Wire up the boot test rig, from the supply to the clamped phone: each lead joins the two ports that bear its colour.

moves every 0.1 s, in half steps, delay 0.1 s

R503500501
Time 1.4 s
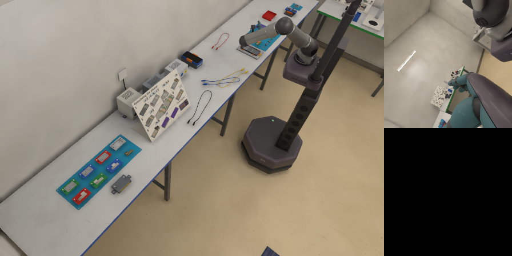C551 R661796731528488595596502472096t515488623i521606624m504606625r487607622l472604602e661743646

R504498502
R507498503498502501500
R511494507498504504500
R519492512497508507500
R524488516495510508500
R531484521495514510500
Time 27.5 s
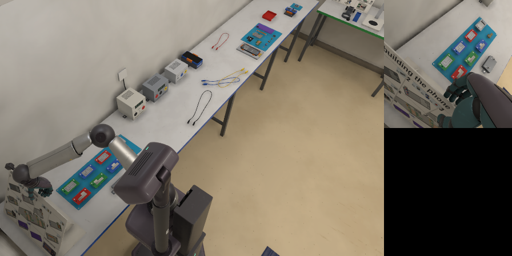C551 R353832406472587460538548579033t515523624i521571625m504571625r487571622l472574609e438749437

R525434529
R525432529
R522438529
R519450524
R513470513
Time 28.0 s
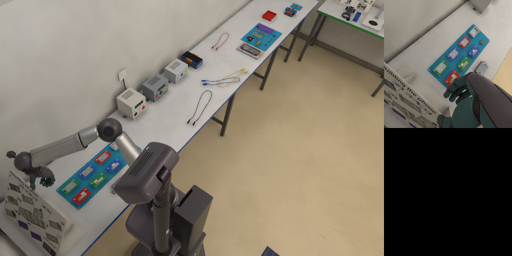C551 R357818413472587461538548579034t515523624i521571625m504571625r488572621l472574609e446741438

hold
hold
R503498501
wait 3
Rt500499500i500502501m500499499
Rt500491501i499510502m500491494r500495498l501499500
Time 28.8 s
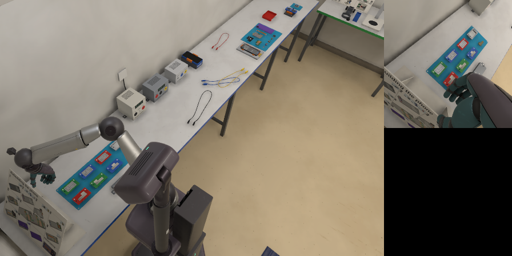C551 R358816413472587460538548579034t515523624i521572625m504571625r488572621l472574609e446740438

Rt500479502i497522502m501476477r501481487l503485496
Rt500471499i495528498m501476463r502471467l506469480
Rt500475497i495521496m503486464r502476454l506469462
Rm501495478r501489465l502483460
Ri499505498r501498483l500498475
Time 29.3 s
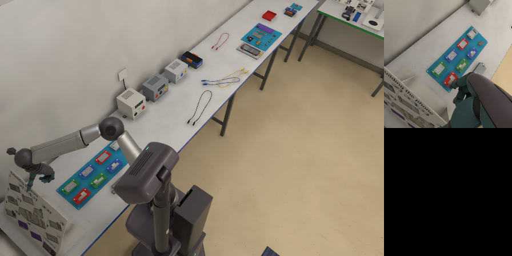C551 R358816413472587460538548579070t515489623i515604624m506544581r490539574l479538572e446740438

Rm500499494l500501489
Rr500501496l501500495
Rm500501497 B500498500
Rr500500498l500500499 B498494500
Rr500500499 B497487500
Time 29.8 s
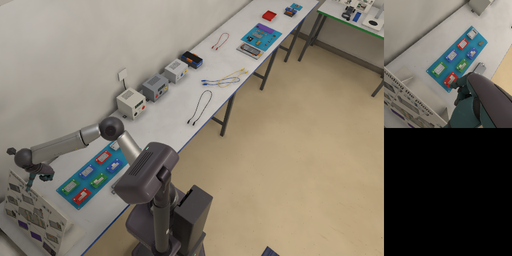C551 R358817414472588461538548579070t515488623i515602625m506544575r490540567l479539559e447740439

B495479500
B494472500
B492466501
B490461501
B489456501
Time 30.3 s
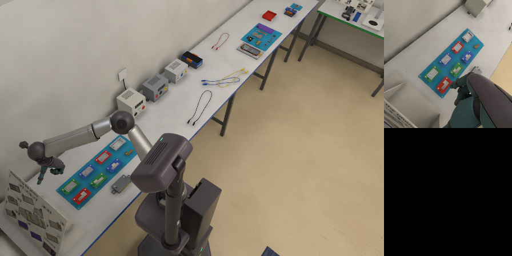C551 R371816425472587460538548579070t515488623i515602625m506544575r490540566l479539560e459740450

B488450500
B487445500
B486441501
B485438501
B484435501
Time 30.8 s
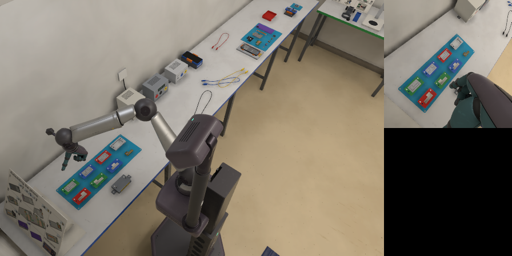C551 R397816448472587460538548579070t515488623i515602625m506544575r490540566l479539560e482740471

B484433501
B484431501
B483430501
B483430501
B483431501
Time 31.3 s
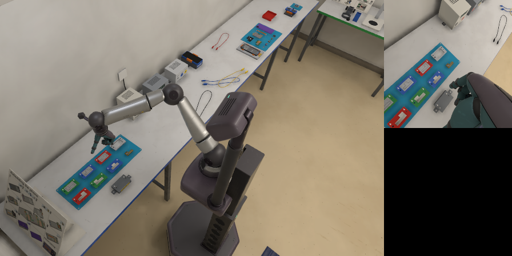C551 R423816471472587460537548579070t515488623i515602625m506544575r490540566l479539560e511740496

B484432500
B484433500
B485436501
B486440501
B487444501
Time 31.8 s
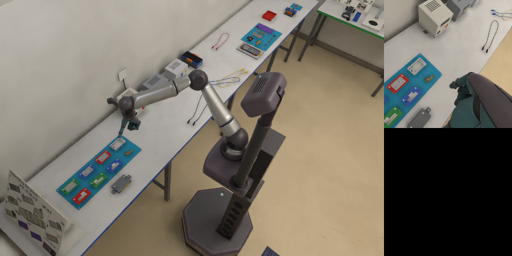C551 R452816497472587460537548579070t515488623i515602625m506544575r490540566l479539560e538740521

B487448501
B488452501
B490458500
B491464500
B493470500
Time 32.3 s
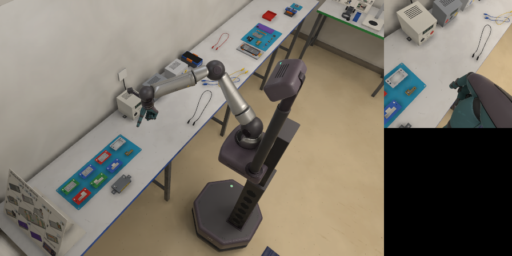C551 R469816512472587460537548580070t515488623i515602625m506544575r490540566l479539560e556740538

B494477500
B496484500
B498490500
hold
hold
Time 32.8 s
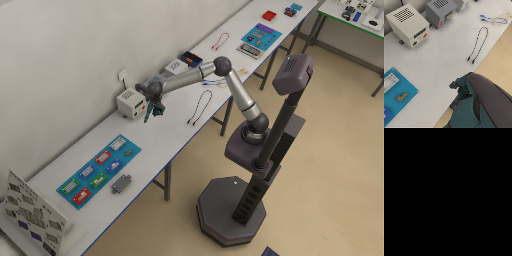C551 R475816518472587460537548580070t515488623i515602625m506544575r490540566l479539560e563740544

hold
hold
hold
hold
hold
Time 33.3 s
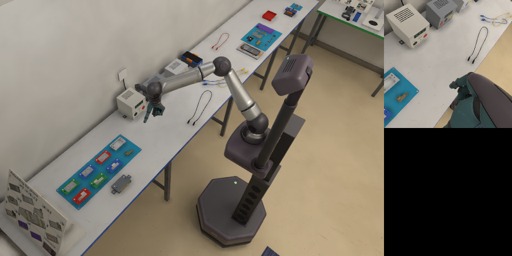C551 R474816517472587460537548580070t515488623i515602625m506544575r490540566l479539560e562740544

hold
R517510513503492501500t500508501i500492500
R531522528507484503500t500512501i500488500
R549534545510474505500t500513501i500489499
R558540556513468506500t500511496i500489487
R564546564514462508500t500511490i501488483
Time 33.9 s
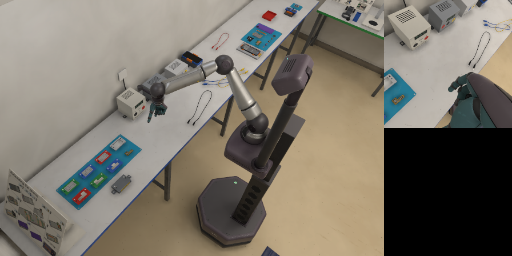C551 R480821523475589461527545585050t515501624i515589624m506544575r490540566l479539560e569738548

R569550568514460508500t501512483i501490485
R572550569515460510500t501510486i501490494
R572552569513460511500t501512492i501490499
R572552569512460512500t501511497i501489500
R573552570512458512500t501511499i501495500
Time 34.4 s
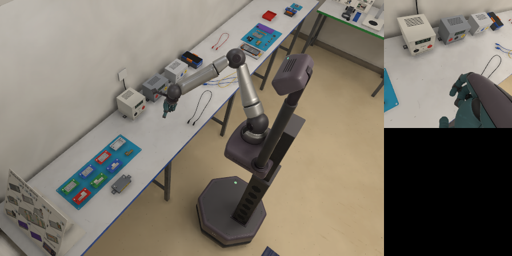C551 R495833538480591464496536593021t517520607i517569608m506544575r490540566l479539560e585734556

R573552570512458512500t500505500i500499500
R572552569511460514500t500500499i501495498m500500498r500501499l500500499
R571554567509460515500t500498500i500498500m500500499r500501500l501500500
R571556567509460515500t501501500
R570558565508460514500t501503501m500500501
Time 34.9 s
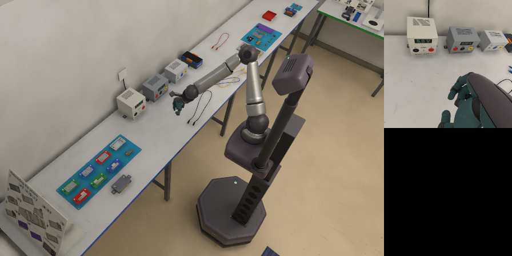C551 R511845554482592466462526589013t517526606i518564607m506544573r490541566l479539559e601734563

R570558565507460515500t500505499i501494498m500499500r500500499l500500499e570536546
R571560562505460516500t501513494i503487493m500500497r500500497l500500498e580552554
R571562562503460517500t500501500i500501500m500500501r500499500l500500501e588564556
R570564561503460517500t500497502r500500501l500500501e585570551
R567566560504460519500e574570544
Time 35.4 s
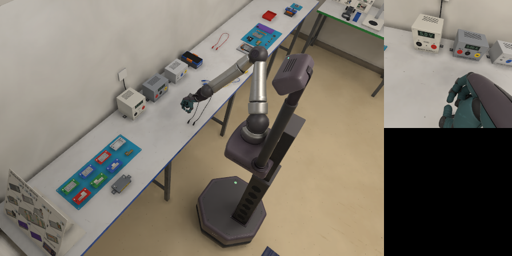C551 R526859569482592464433516573002t518534604i519559606m506543573r490540565l479539559e618746574

R563570558501458518500e558568537
R563576553501458518500e539566533
R559578546499460514500e524568532
R550576540500464516500e516570530
R541570529499468514500e509566527
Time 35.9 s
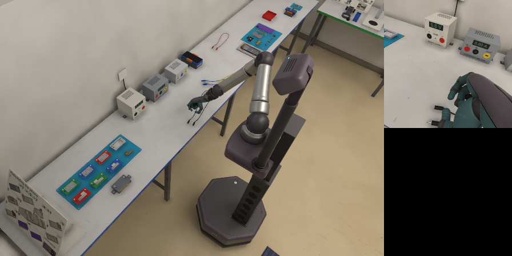C551 R540876581483589459413505548008t518530606i518564607m506543575r490540566l479539559e627761582

R528556516499476510500e501556521
R516532507e500534512
R507514500501494502500e499514505
hold
hold
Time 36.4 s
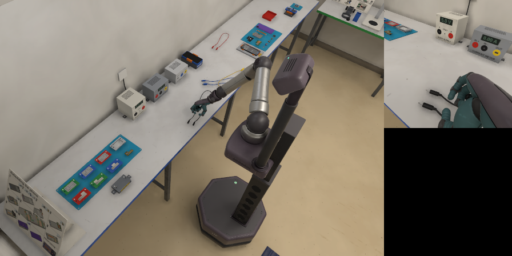C551 R545885584483588456407500536008t518530606i518564607m506543575r490540566l479539559e627768585

hold
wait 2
R498496497
R495496496
hold
hold
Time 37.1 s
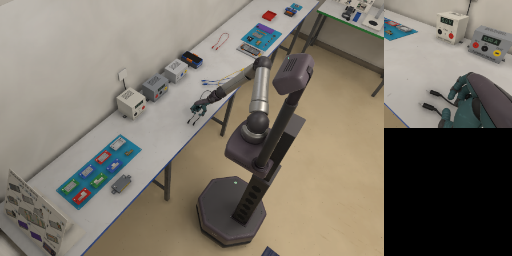C551 R544885584483588456407500536008t518530606i518564607m506543575r490540566l479539559e627768585

hold
R497510488
R495522477
R493534469
R494538466
R493540469
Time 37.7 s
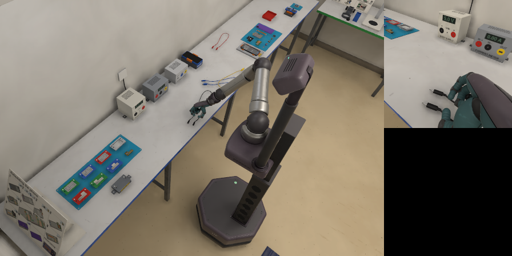C551 R543889580484588456407500536008t518530606i518564607m506543575r490540566l479539559e628774587

R492538472
R494532478
R496526481
R497518488
R498514492
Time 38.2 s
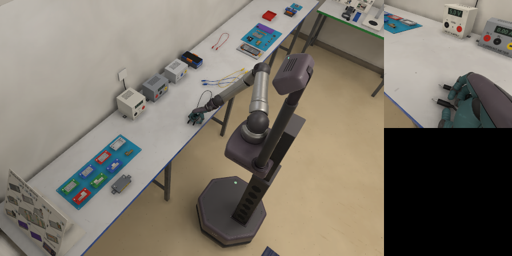C551 R542897575484588456407500536008t518530606i518564607m506543575r490540566l479539559e630783588

R499508494
hold
hold
Rt500505500i500496500
hold
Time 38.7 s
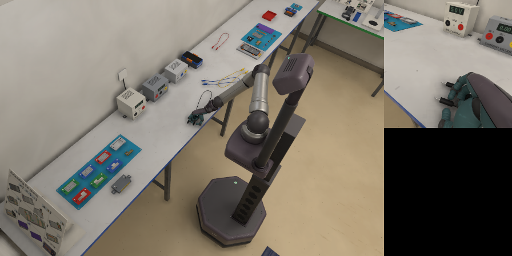C551 R541899575483588456407500536007t518531606i518563607m506543575r490540566l479539559e630784588

Ri501495500
Ri501495500
Ri500495500
Rt500498500i499500500
Rt500502498i501497498m500500498r500500499l500500499
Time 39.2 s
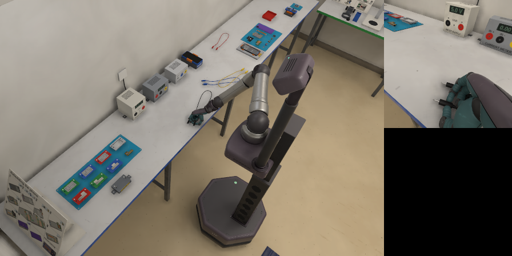C551 R541899574483588456407500536001t518535607i518557608m506543575r490540566l479539559e630784588

Rt501508495i502493495m500500497r500500497l500500497
Rt501511494i502490494m500500497l501500497
Rt501509495m500500497r500500497
R501496497t501507497i501492497m500500497r500500497l501501498
R501488497t500504499i501495499m500500497l500500498
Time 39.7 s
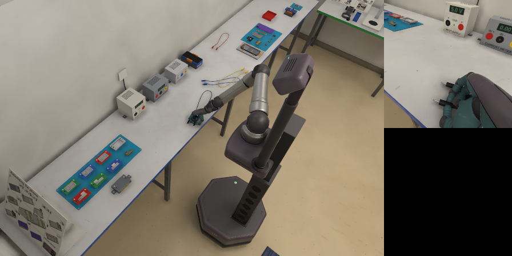C551 R541899574483588456407500536000t518536605i519556607m506543570r490540562l479539556e630785588

R501476497i501495498m500500497r500500497l500500498
R502462499m500500497l500500498
R502450499m500500497r500501497l500501498
R501438497
R501426497m500501497r500501498l500501498
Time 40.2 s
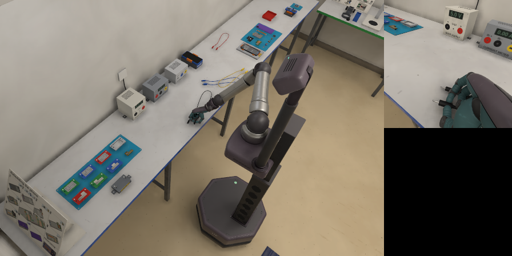C551 R541892575483588456407500536000t518535606i519556608m506543566r490541558l479540553e630776587

R501418497
R501414497e487410471
R501418497m500501499r499501499l500501499e485414467
R501426497e485422467
R501438497e491438470
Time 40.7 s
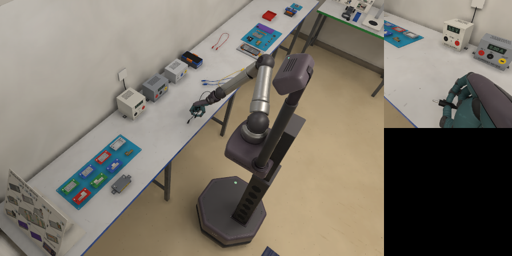C551 R541874574483589456407500536000t518535606i519556608m506545563r490542556l478542551e628757580

R502450499e492452475
R502468499e495472484
Re498486492
hold
hold
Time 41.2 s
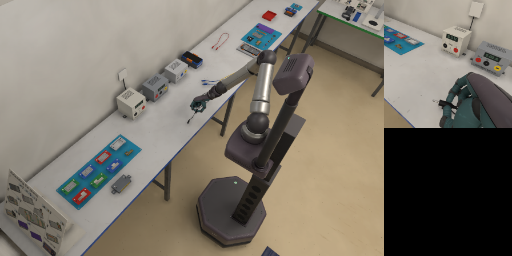C551 R541865574484588456407500536000t518535606i519556608m506545563r490542556l478542551e627750577

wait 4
R503500498
hold
hold
hold
B501501500
B507505499
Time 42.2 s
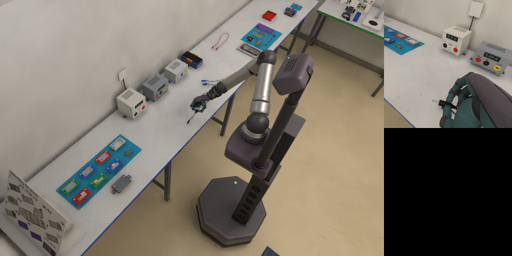C551 R542866575483588456407500536000t518535606i519556608m506545563r490542556l478542551e627750577

B519512497
B532519495
B542525495
B547529494
B547529494
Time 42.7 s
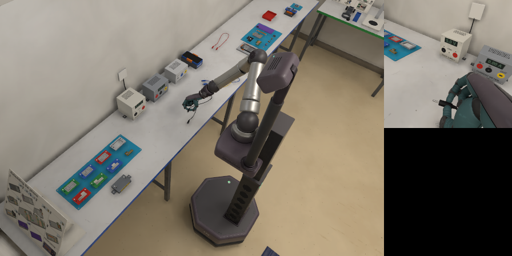C551 R522866577483588456407500537000t518535606i519556608m506545562r490542556l478542551e608750578

B543526494
B534521495
B522514497
R506496499499500503500
hold
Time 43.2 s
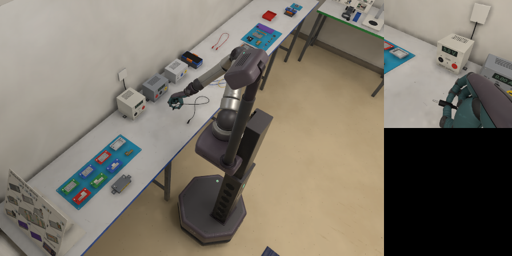C551 R505866579482588457408500538000t518535606i519556608m506545562r490542556l478542551e591750579

hold
R500500500
hold
hold
hold
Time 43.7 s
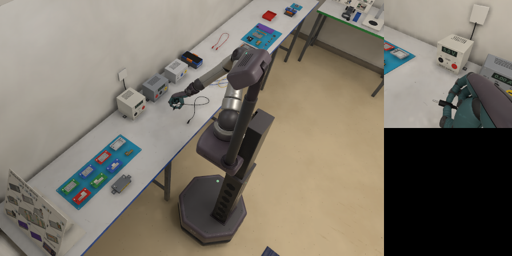C551 R506866579481588456408500538000t518535606i519556608m506545562r490542556l478542551e592751579

hold
R489504493500516500500t502504498r500501500
R476512487499532498500
R467516480498542497500t501506498i500494498
R468514478499544494500
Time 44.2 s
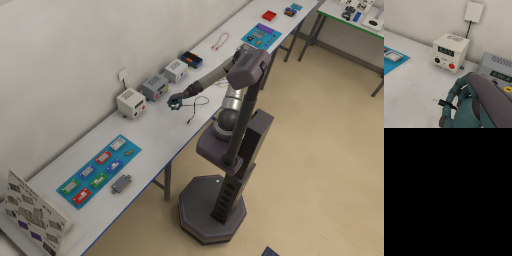C551 R502867578476588459415501552000t519535606i519556608m506545562r490543556l478542551e598758581

R467514476499546494500i501494497
R467512476498546497500
R466512479499546498500
R465512481499546498500
R465514481498546497500
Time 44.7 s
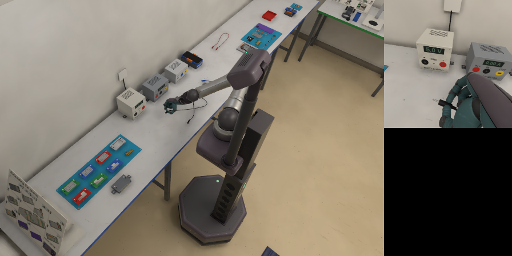C551 R492871573464588469441505581000t519535607i519555608m506545562r490543556l478542551e609790586

R464514480498546497500t501507497e455596515
R464516480498546497500e441586515
R464516480498546497500t501508496i502493495e427582511
R464516480498546497500t500506497i501494496e419572509
R464516480496544498500e413566504
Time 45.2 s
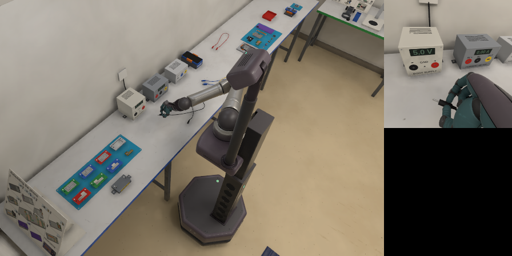C551 R485874569458588479470508595000t519535607i519556608m506545562r490543556l478542551e596809589

R464516482496544498500
R465518484496546498500t501505497
R465518484497546499500
R463518485497546499500
R464520487497544499500i501495497e403526486
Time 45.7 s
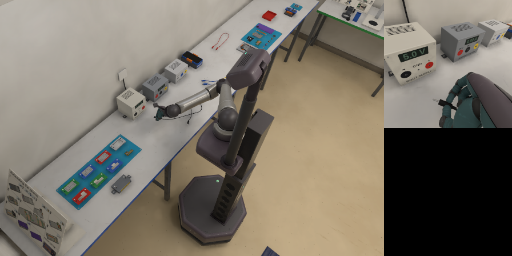C551 R476878567454588492506512599000t519535606i519555608m506545562r490543556l478542551e575821588

R462520488496544500500e404516484
R462520491496544500500e407508482
R463520492496546500500e409500481
R465520496496546500500e414506475
R464520498497546502500
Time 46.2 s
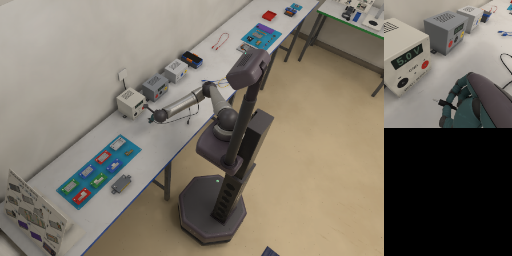C551 R466884565453588507543515589000t519535606i519555608m506545562r490543556l478542551e554823584

R463522501497544502500
R468522501497540502500
R479514501498528501500
hold
hold
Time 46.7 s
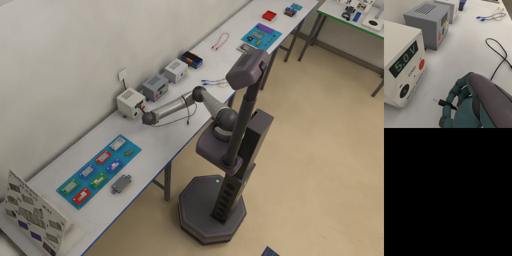C551 R461888566455588516562517576000t519535606i519555608m506545562r490543556l478542551e543828578

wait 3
R501498502
hold
R504498502
hold
hold
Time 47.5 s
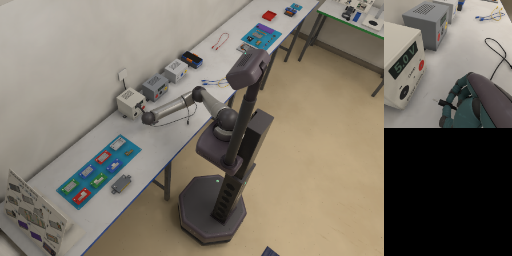C551 R461887566455588516562517577000t519535606i519555608m506545562r490543556l478542551e544828578

R502498499
hold
R500498500
R491498508499498498500
R481500514498496497500
R470500520496494498500
R465500523496494498500e482494494
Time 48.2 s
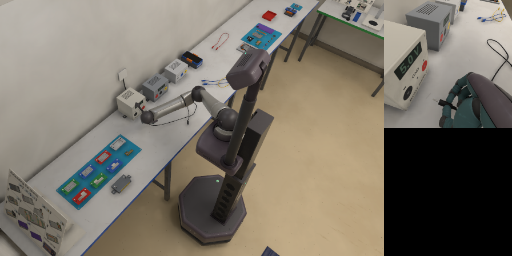C551 R457888568456589514561517578000t519535606i519555608m506545562r490543556l478542551e542826578

R466500525496494498500e484496493
R469500521498494497500
R475500517
R481498514
R486498511
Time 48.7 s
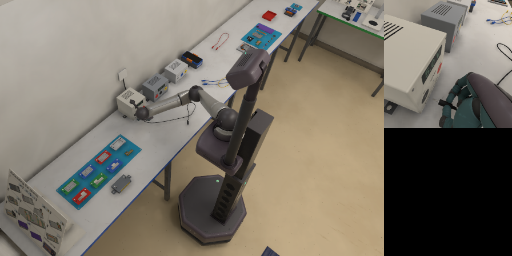C551 R450888573458590511558517579000t519535606i519555608m506545562r490543556l478542551e538825577

R489498509
R492498507
R494498506
R494498506
R494498506
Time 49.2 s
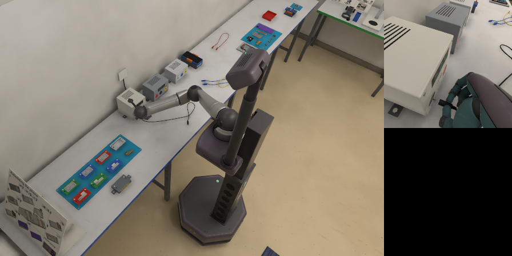C551 R448888575458590511558517579000t519535606i519555608m506545562r490543556l478542551e537824576

R494498506t499505498i501494497
R496498505
Rt500506498i501494496
Rt501507497i501492495
R498498501t502508496i502491494
Rt502510496i502490494
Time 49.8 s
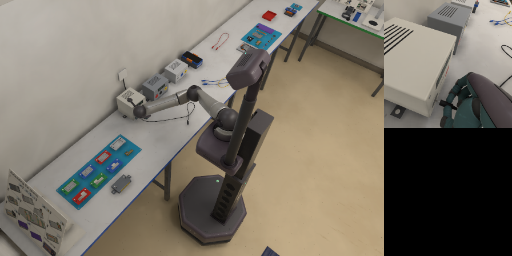C551 R447888576458590511558517579000t517535606i519556608m506545562r490543556l478542551e536824576

Rt502511495i502489493
Rt503515492i504485490m500500501l500500501
R497498502t504524484i504477481r500500501
R492498502t506529477i504473474
R493498504t506526481i506475478m500500499r500500499l501500500
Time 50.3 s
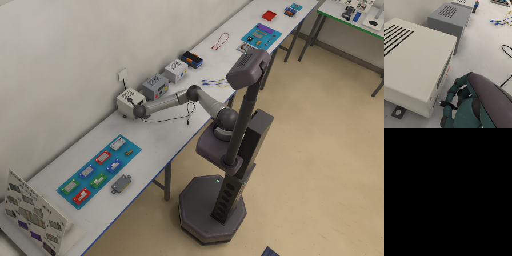C551 R446888576458590511558517579000t517536606i519556608m506545563r490543557l478542551e536824575

R491496508t505525482i506475479
R490496511t506527479i507473476
R489496509t507530476i508472473
R489496509
R486496511t506529477
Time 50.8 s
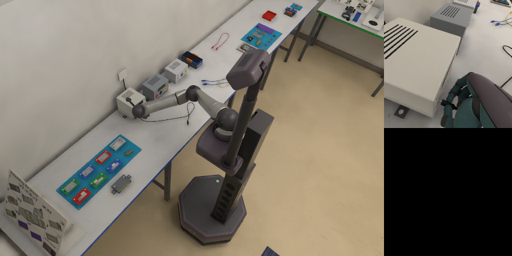C551 R445888576458590511558517580000t517538606i518557609m506545562r490543556l478542551e534823575

R485494514i508470472
R485494514
Rt508527477i508470474
hold
hold
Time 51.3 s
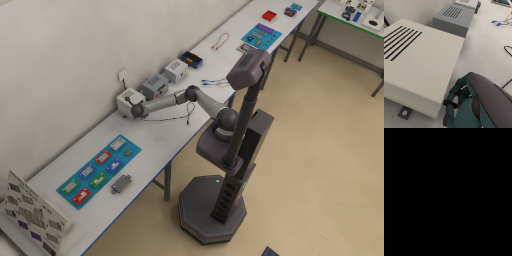C551 R443888577458590511558517579000t514539605i518558609m506545562r490543556l478542551e533823574

R489492509
R487490510
R487490510
hold
hold
R492492507t508523481i507471477
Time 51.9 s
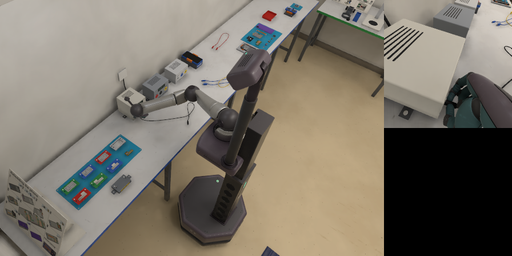C551 R443888577458590511559517579000t514540605i518559609m506545562r490543556l478542551e532823574

R498494504500500500500t507520485i506474481r500501499l500500499
R500496500t506516489i505477485
R503498498t505512492i504483490
Rt502505497i501494497r500499500l500500501
R502498496t499500500i500501500
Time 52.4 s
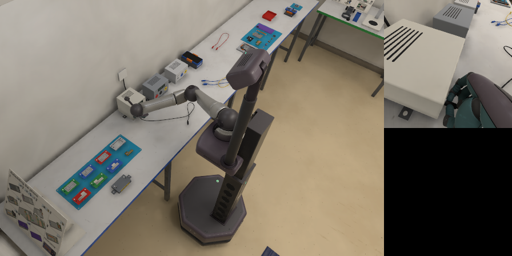C551 R443888577459590511559517579000t514539606i518558609m506545562r490543555l478542550e533823574

Rt499498500i499504500
Rt499495500i499505500
Rt501490502i499507499m500499505r500499502l500500501
Rt503492501i500506498m500498507r500498506l501497503
Rt503496500i500501499m500499508r500499505l501498506
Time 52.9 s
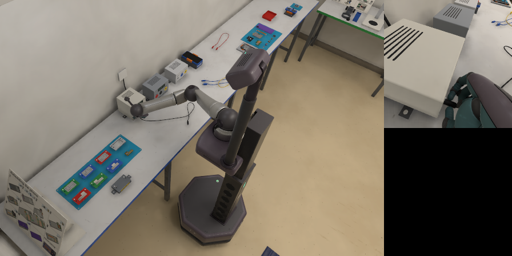C551 R443888577458590511559517579009t514531607i517566609m506544565r490542557l478542552e533823574

Rt502500500i500498500m500500506l500499504
R508500498501500502500t501500500m500500504r500500502l500500502e507510500
R513500494503500505500t501500500m500500503r500500502l500500502
R520500490504500507500r500500502
R522500489505500509500r500500502
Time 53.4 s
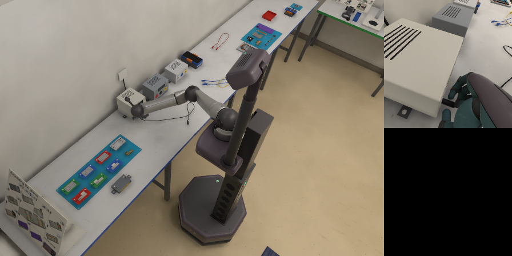C551 R445888576456589512558517579010t517530606i517565608m506543574r490541563l478540558e535824575

R520500490504500507500r500500502l501500501
R516500492504502507500r500500502
hold
R506500499r500499501l500499501
hold
